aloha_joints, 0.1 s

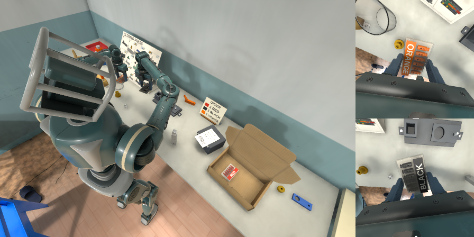R joints 91 -6 -81 58 86 -99 63, 505 80 226, 0 0 -100, 2 -100 0, 58. L joints 84 49 -78 80 85 -97 31, 534 315 186, 0 1 -100, 1 -100 -1, 58. Torso joints 485. Base. Camera -159 -461 931, 58 26 -78, 45 -89 4
[1.465, 0.850, -1.362, 1.401, 1.475, -1.691, 0.549, 0.53, 1.596, -0.101, -1.409, 1.017, 1.507, -1.720, 1.096, 0.53, 0.485, 0.000, 0.000, 0.000]

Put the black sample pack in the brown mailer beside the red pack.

[1.466, 0.849, -1.362, 1.401, 1.475, -1.692, 0.551, 0.50, 1.596, -0.098, -1.408, 1.020, 1.508, -1.719, 1.096, 0.51, 0.485, -0.003, -0.012, -0.008]
